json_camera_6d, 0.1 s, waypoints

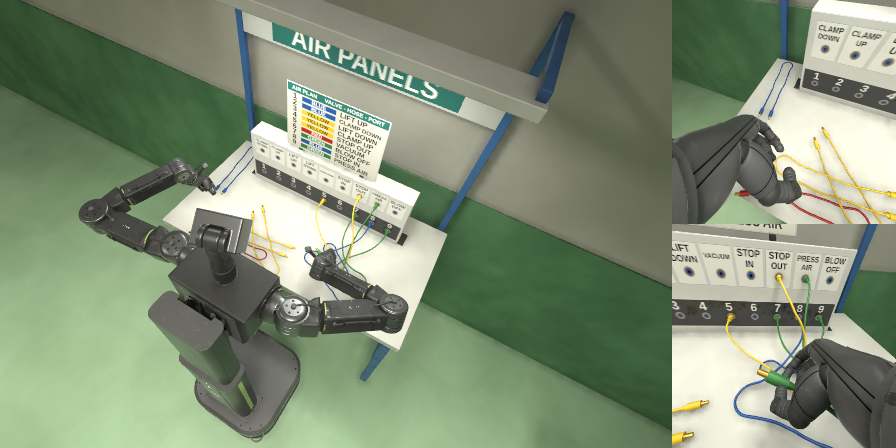R -64 127 1457, -46 11 88, 79 -40 46, 2, tips 15 29 90, 15 49 91, 5 38 53, -9 35 47, -18 35 43. L -487 -129 1456, 50 66 56, 29 48 -83, 13, tips 14 -21 90, 14 -57 91, 5 -37 62, -8 -33 55, -18 -32 50. Base. Camera 2212, 10 -58 -81
{"right": {"position": [-0.064, 0.127, 1.457], "rotation": [-0.408, -0.908, -0.097, 0.788, -0.404, 0.465], "gripper": 0.002, "thumb": [0.015, 0.029, 0.090], "index": [0.015, 0.049, 0.091], "middle": [0.005, 0.038, 0.053], "ring": [-0.009, 0.035, 0.047], "little": [-0.018, 0.035, 0.043]}, "left": {"position": [-0.487, -0.129, 1.456], "rotation": [0.818, -0.573, -0.052, 0.287, 0.484, -0.827], "gripper": 0.013, "thumb": [0.014, -0.021, 0.090], "index": [0.014, -0.057, 0.091], "middle": [0.005, -0.037, 0.062], "ring": [-0.008, -0.033, 0.055], "little": [-0.018, -0.032, 0.050]}, "base": [0.000, 0.000, 0.000]}

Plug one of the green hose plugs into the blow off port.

{"right": {"position": [0.009, 0.146, 1.412], "rotation": [-0.289, -0.957, -0.030, 0.844, -0.270, 0.464], "gripper": 0.000, "thumb": [0.018, 0.049, 0.077], "index": [0.020, 0.029, 0.076], "middle": [0.005, 0.038, 0.053], "ring": [-0.008, 0.035, 0.048], "little": [-0.018, 0.035, 0.043]}, "left": {"position": [-0.487, -0.129, 1.456], "rotation": [0.818, -0.573, -0.051, 0.287, 0.484, -0.827], "gripper": 0.013, "thumb": [0.014, -0.021, 0.090], "index": [0.014, -0.058, 0.091], "middle": [0.005, -0.036, 0.062], "ring": [-0.008, -0.033, 0.055], "little": [-0.018, -0.032, 0.050]}, "base": [0.000, 0.000, 0.001]}
